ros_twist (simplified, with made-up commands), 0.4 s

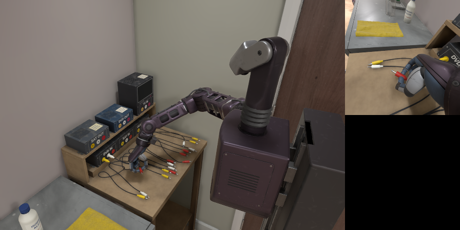R 455 -161 852, -39 13 -91, 72 66 -22, 1, tips 15 29 90, 15 47 91, 6 37 53, -8 35 48, -18 34 43. Base. Camera 56 538 1619, 30 -80 -51, -93 -37 3

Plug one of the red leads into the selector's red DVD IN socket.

twist: {linear: {x: 0.082, y: -0.044, z: 0.013}, angular: {x: -0.01, y: 0.09, z: -1.93}}
gripper: {position: 0.000}
thumb: {thumb_x: 0.000, thumb_y: 0.000, thumb_z: 0.000}
index: {index_x: 0.000, index_y: 0.000, index_z: 0.000}
middle: {middle_x: 0.000, middle_y: 0.000, middle_z: 0.000}
ring: {ring_x: 0.000, ring_y: 0.004, ring_z: -0.004}
little: {little_x: -0.001, little_y: 0.002, little_z: 0.000}
cmd_vel: {linear: {x: 0.000, y: 0.000}, angular: {z: 0.000}}
